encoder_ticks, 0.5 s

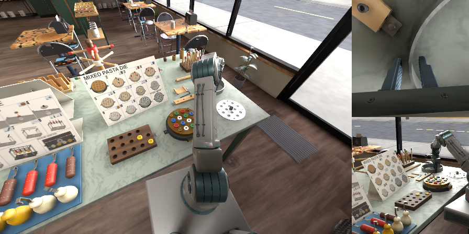R joints 16 54 -27 67 24 65 -97, 619 -325 23, -1 0 -100, 80 -60 -1, 26. Torso joints 441. Camera -3 127 627, 61 -19 -77, -30 -95 0
2232,2665,1739,2805,2322,2786,943,26,441

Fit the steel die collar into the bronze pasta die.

2232,2665,1739,2805,2321,2786,943,0,441
